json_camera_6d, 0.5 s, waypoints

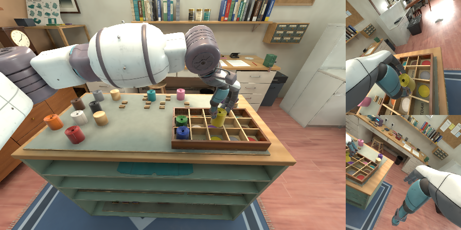R 579 -54 222, 0 79 61, 7 -61 79, 119, tips 21 -14 152, 30 130 154, 6 130 155. L 181 -16 485, 3 78 63, -83 37 -42, 47, tips 22 -22 153, 30 -89 154, 6 -89 154. Base. Head 4 38. Camera 429, 0 -79 -61
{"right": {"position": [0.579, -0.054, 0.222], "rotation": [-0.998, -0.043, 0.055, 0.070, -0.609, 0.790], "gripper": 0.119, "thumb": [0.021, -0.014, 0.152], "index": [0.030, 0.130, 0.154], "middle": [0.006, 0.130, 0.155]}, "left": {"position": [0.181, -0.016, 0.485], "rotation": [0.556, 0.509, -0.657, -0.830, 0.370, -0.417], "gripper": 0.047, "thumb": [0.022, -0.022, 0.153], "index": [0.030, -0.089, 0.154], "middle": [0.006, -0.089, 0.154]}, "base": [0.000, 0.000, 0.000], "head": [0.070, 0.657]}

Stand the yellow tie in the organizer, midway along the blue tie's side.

{"right": {"position": [0.579, -0.054, 0.222], "rotation": [-0.998, -0.042, 0.056, 0.070, -0.608, 0.791], "gripper": 0.119, "thumb": [0.021, -0.014, 0.152], "index": [0.030, 0.130, 0.154], "middle": [0.006, 0.130, 0.155]}, "left": {"position": [0.185, 0.019, 0.464], "rotation": [0.554, 0.505, -0.662, -0.832, 0.365, -0.418], "gripper": 0.032, "thumb": [0.022, -0.030, 0.152], "index": [0.030, -0.083, 0.154], "middle": [0.006, -0.087, 0.154]}, "base": [0.000, 0.000, 0.001], "head": [0.067, 0.657]}
